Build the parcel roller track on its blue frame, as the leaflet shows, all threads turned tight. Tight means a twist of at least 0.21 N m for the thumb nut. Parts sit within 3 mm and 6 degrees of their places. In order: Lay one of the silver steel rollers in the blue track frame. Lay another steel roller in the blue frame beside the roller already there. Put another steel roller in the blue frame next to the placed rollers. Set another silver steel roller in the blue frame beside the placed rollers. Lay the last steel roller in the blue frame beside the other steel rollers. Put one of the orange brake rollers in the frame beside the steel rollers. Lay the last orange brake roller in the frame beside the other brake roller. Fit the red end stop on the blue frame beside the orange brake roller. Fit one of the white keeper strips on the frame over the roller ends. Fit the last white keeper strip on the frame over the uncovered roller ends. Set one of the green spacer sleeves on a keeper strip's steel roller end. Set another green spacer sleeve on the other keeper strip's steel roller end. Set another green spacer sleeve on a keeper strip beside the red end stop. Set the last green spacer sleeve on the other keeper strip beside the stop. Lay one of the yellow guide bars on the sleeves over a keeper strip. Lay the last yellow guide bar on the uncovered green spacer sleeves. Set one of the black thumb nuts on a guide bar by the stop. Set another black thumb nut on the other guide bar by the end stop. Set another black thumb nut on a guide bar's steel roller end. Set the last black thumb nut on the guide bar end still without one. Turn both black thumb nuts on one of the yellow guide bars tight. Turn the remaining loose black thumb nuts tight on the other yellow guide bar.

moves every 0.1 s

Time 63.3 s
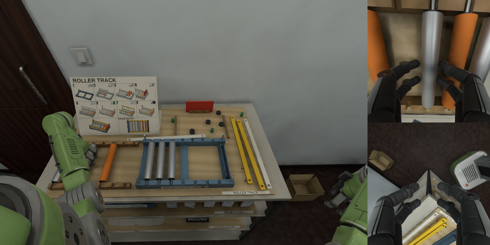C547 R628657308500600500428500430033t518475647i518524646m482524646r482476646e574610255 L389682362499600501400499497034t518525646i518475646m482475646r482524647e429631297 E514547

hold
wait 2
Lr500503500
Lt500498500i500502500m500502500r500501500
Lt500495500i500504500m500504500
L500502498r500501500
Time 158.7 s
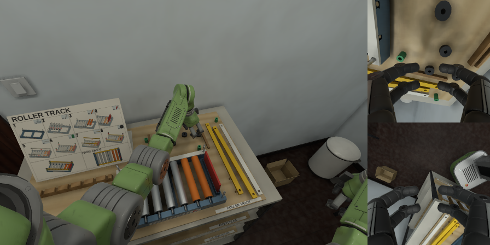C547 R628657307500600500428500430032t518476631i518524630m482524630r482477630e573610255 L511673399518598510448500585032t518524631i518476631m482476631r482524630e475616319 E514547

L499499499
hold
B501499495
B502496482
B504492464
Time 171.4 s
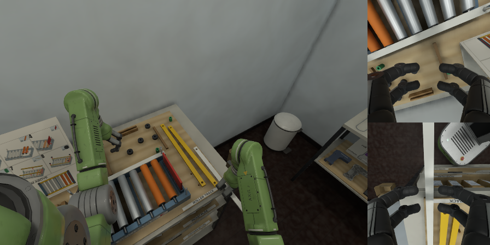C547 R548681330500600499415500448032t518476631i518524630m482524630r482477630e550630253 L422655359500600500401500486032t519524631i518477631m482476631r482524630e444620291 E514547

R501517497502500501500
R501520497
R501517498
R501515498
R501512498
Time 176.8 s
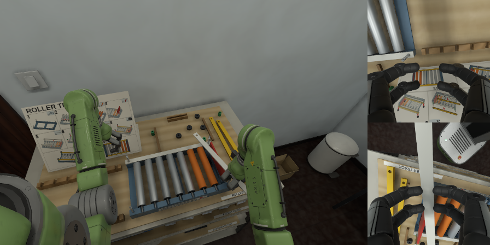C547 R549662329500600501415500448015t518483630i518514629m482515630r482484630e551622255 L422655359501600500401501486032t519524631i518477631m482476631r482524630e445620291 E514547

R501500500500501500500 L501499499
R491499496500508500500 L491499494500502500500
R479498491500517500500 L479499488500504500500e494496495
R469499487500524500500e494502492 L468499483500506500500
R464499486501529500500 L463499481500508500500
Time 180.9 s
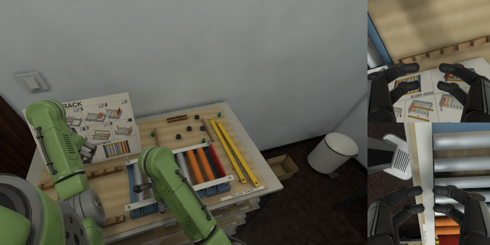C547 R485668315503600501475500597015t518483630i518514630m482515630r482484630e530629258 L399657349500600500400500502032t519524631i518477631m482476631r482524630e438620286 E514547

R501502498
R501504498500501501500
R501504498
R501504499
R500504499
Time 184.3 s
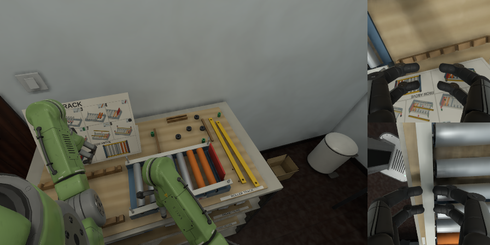C547 R484681316503600501475500597015t518483630i518514630m482515628r482485628e531636257 L399657349500600500400500502032t519524631i518477631m482476631r482524630e437620287 E514547

hold
hold
R501505498
R502505498
R502505498499500501500
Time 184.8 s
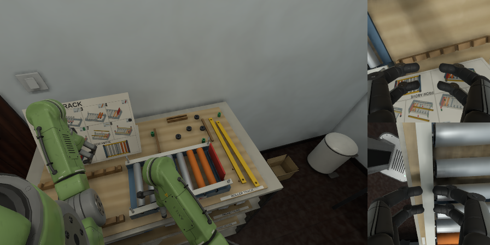C547 R485681316502600501475500597015t518483630i518514630m482515628r482484628e531636257 L399657349500600500400500502032t519524631i518477631m482476631r482524630e437620287 E514547

hold
R502506498499500501500
R502507498499500502500
hold
R502507499499501501500
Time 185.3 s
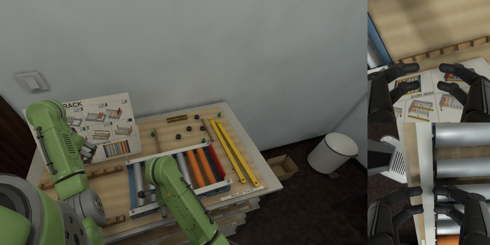C547 R485681316500600500475500597015t518483629i518514629m482515628r482484628e532637257 L399657349500600500400500502032t519524631i518477631m482476631r482524630e437620287 E514547

hold
hold
R501504498i500493497m500492498r500509497
R501502498499500499500
R501500498
R500498498500500499500
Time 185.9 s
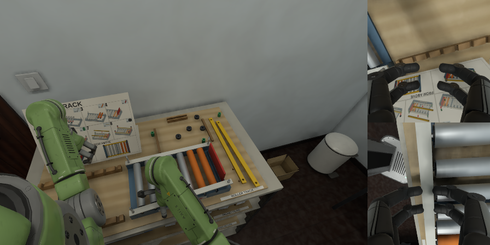C547 R485681315500600499476501597015t518483630i518514629m482515629r482484629e532636257 L399657349500600500400500502032t519524631i518477631m482476631r482524630e437620287 E514547

R500496498
R500495498500500499500
R500493499
R500491499501500499500t500505497i500491495
R500490499
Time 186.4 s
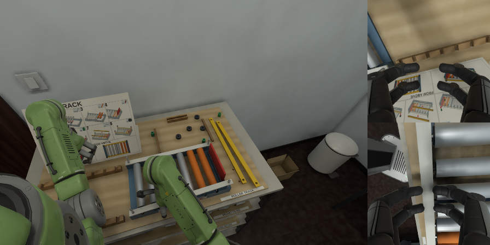C547 R485679315502600500476501597015t518483630i518514630m482515631r482484630e531635257 L399657348500600500400500502032t519524631i518477631m482476631r482524630e438620286 E514547

R500491498
Rm500491495r500510495
R501498499t500503499i500496499m500488494r500509496
Rt500504500i500496500m500494498r500505499
Rt500500504i500503506m500502505r500498505
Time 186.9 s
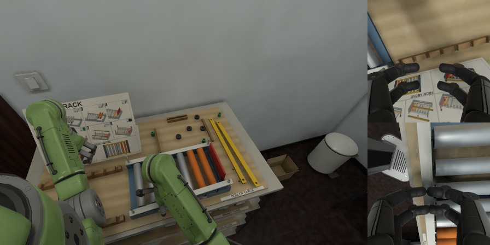C547 R485677315502600500476500597000t518490627i518504625m482506627r482494626e531634258 L399657349500600500400500502032t519524631i518477631m482476631r482524630e438620286 E514547

Rt500502503i500501505m500499504r500500504
R501499499t500503502i500499503r500501503
R509496501500499501500t500505501i500498501m500496501r500504501
R519491504500497502500t500505500
R528490506500497502500t500503498i500495497m500495497r500505497
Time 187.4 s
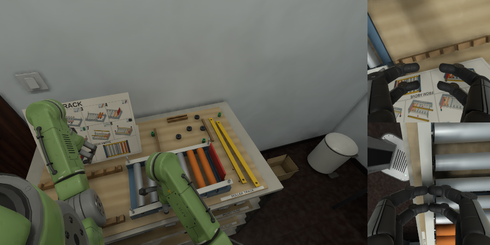C547 R488675316501600500474500597000t518493631i518506631m482506632r482493632e533634257 L399657349500600500400500502032t519524631i518477631m482476631r482524630e438620286 E514547

R532491508500498501500t500502498i500495497r500504497
R534493508r500504497
R533495508500499500500m500495498r500504498
R533496508m500495498
R533496508i500496498m500496498
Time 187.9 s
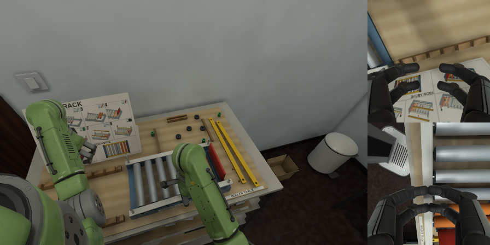C547 R505672321499600500472500596000t518493631i518505631m482506631r482494631e539633256 L399657349500600500400500502032t519524631i518477631m482476631r482524630e437620286 E514547

R533496508r500503498e510493499 Le500501501
R534496508
R533496508
R533498508t500501499i500497498
R530499508
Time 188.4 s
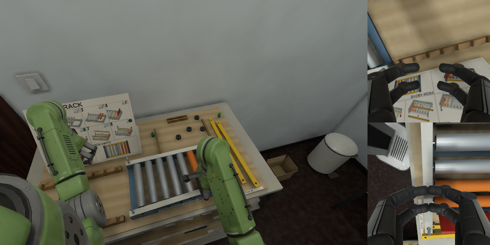C547 R521671325499600500472500596000t518493631i518505631m482506631r482493631e544632255 L399658349500600500400500502032t519524631i518477631m482476631r482524630e437621287 E514547

R527502506m500497498r500503498
R522504505
R518505504
R511504502
R505502500
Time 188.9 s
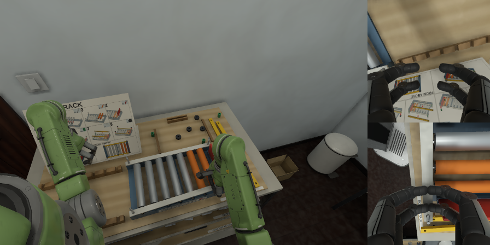C547 R533673329500600500472500596000t518492631i518505630m482506631r482493630e547632256 L399658349500600500400500502032t519524631i518477631m482476631r482524630e437621286 E514547

hold
Rm500498498
Rr500502499
R501501499r500502498
R501503499t500501499
R501505499
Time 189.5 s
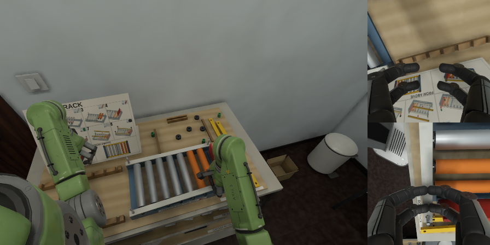C547 R533674329500600500472500596000t518492630i518505630m482506630r482493630e547633256 L399658349500600500400500502032t519524631i518477631m482476631r482524630e437621286 E514547

R501506498
R501507498
R501509498r500502500
R501511498499500500500
R501513497m500499501r500502501
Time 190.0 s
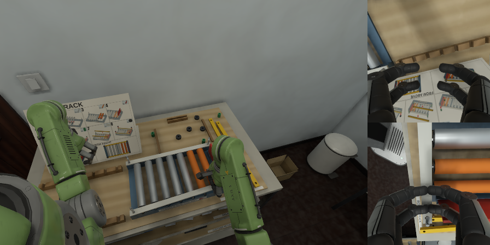C547 R533675330501600501472499596000t518492630i518505630m482505628r482493627e547634257 L399658349500600500400500502032t519524631i518477631m482476631r482524630e437621287 E514547

R501514497t500506496i500491494m500492497r500509497
R501517497t500513491i500481485m500482489r500519489
R501518497t500519486i500473477m500474481r500526482
R501500501500500500500t500518487
Ri500474479m500474483r500526484
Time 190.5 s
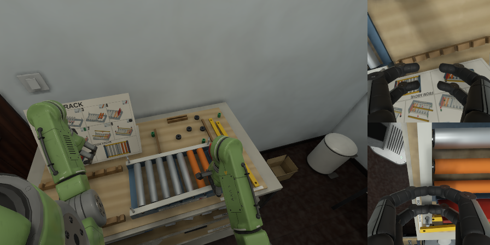C547 R533675331502600502472498596000t518494629i518504629m482505628r482494628e547634257 L399658349500600500400500502032t519524631i518477631m482476631r482524630e437621287 E514547

Rm500473480r500526481
Rr500527480 L501499499
hold
Rt500518487i500473478m500473478r500528479
R499501497i500474479m500473479r500527480
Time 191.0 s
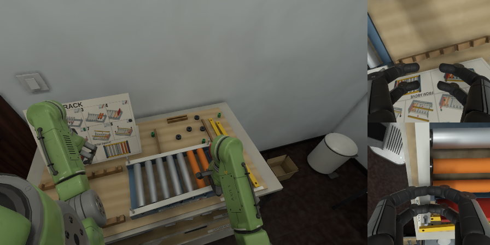C547 R533675331502600502472498596000t518494629i518504629m482505629r482495629e547634257 L399658349500600500400500502032t519524631i518477631m482476631r482524630e437621287 E514547

R490496494t500508493i500485488m500485488r500515488
R479492491t500492499i500507498m500506498r500495498
R467493488500500499500t500480501i500521501m500520501r500480501
R460498485t500481502i500523502m500521502r500479502
R457501484500500499500i500517503r500484503
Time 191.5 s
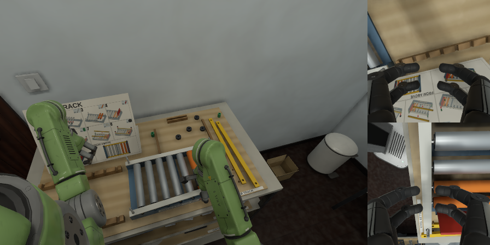C547 R518673325503600502472499596030t518476630i518522630m482522630r482478630e543633255 L399658349500600500400500502032t519524631i518477631m482476631r482524630e437621286 E514547

R456502484500500499500t500496501i500507501m500507501
R457503485500500499500m500502500r500499500
R457503485500500499500t500501500i500499500
R457502485500500499500i500499500m500499500
R458502484500500499500
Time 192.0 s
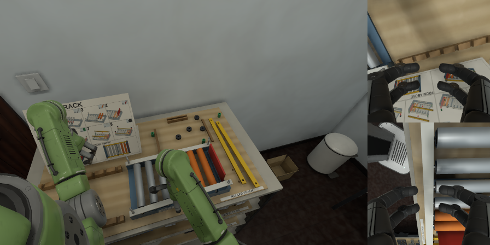C547 R494675318507600502472500596034t518475631i518525631m482525631r482475630e535634256 L399658349500600500400500502032t519524631i518477631m482476631r482524630e437621286 E514547

R459503485t500501500
R462503486500500500500t500501500i500499500m500499500r500501500
R468504488
R474504490
R480504493
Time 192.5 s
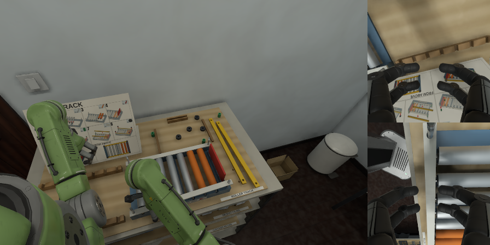C547 R477677312508600502472500596032t518476631i518524631m482524631r482476630e526634258 L399658349500600500400500502032t519524631i518477631m482476631r482524630e438621286 E514547

R484503494
R492502496
hold
hold
R501499499
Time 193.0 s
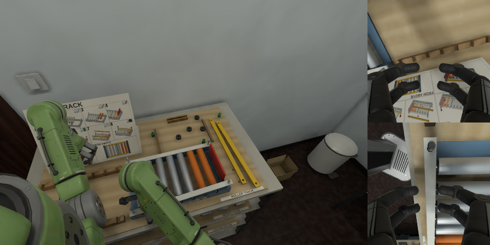C547 R474678311508600502472500596032t518476631i518524631m482524631r482476630e524634258 L399658349500600500400500502032t519524631i518477631m482476631r482524630e438621286 E514547

hold
R500501499e497505502
R500505500500500499500
R500508501501499499500
R500508501
R500508500
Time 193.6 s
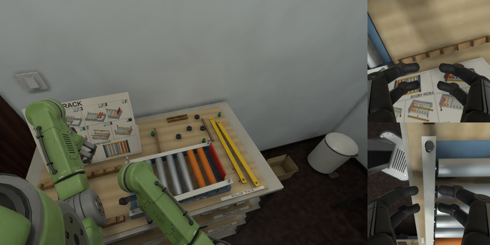C547 R473679311508600502471500596032t518476631i518524631m482524631r482476630e523635259 L399657349500600500400500502032t519524631i518477631m482476631r482524630e438620286 E514547

R500506499
R501505499
hold
hold
hold
Rt500504500i500495500m500495500r500505500
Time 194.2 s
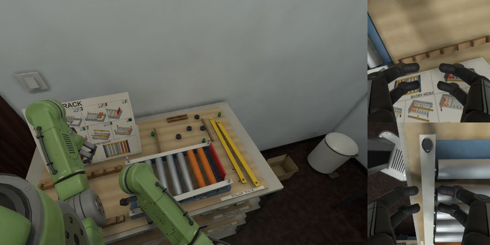C547 R473682312508600503471500596032t518476631i518524631m482524631r482476630e523636259 L399657349500600500400500502032t519524631i518477631m482476631r482524630e438620287 E514547

hold
Rt500504500i500495500m500495500
Rt500503500i500495500m500495500r500505500
Rt500503500i500495500m500495500r500505500
Rt500503500i500495500m500495500
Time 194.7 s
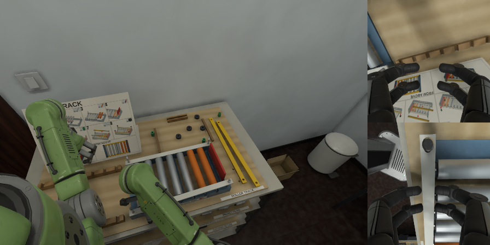C547 R473682312508600503471500596020t518481631i518517631m482517631r482482630e523636259 L399657349500600500400500502032t519524631i518477631m482476631r482524630e438620287 E514547

Rt500503500i500500499m500495500r500499500
R501499498500500499500t500504500i500500499m500501500r500499500
Rt500502498i500494497m500495497r500506497
Rt500508495i500484492m500485491r500516492
Rt500512491i500476485m500476484r500523486
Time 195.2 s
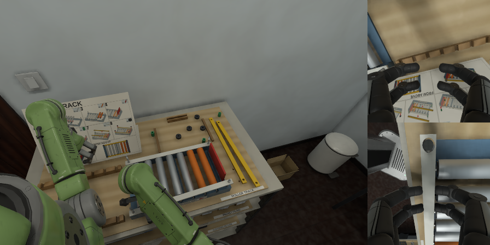C547 R473682312509600502471500596015t518484630i518516630m482515630r482484630e523635259 L399657349500600500400500502032t519524631i518477631m482476631r482524630e438620286 E514547

Rt500513491i500475484m500476484r500523486
Ri500477485m500477485
hold
Rt500512493r500522487
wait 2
R500498498500500501500
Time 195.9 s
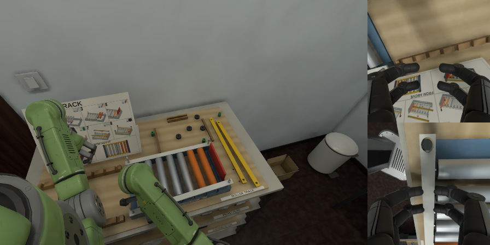C547 R473682311509600502472500596013t518485629i518515630m482514630r482485629e523635258 L400657348500600500400500502032t519524631i518477631m482476631r482524630e438620286 E514547

R500497498
R501496498500500502500
R500495498
R500494498
R500493498500500502500
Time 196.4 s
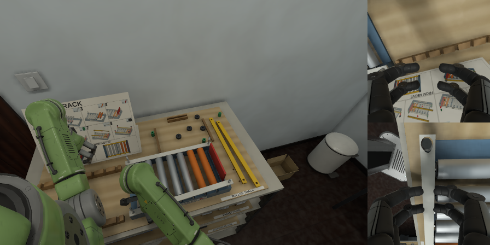C547 R473682311508600502472501596014t518485630i518515630m482514630r482485629e524636258 L400657348500600500400500502032t519524631i518477631m482476631r482524630e438620286 E514547

R500492498
R500491498500499502500
R500490498500499502500
R500489498501500503500
R501499498501500501500
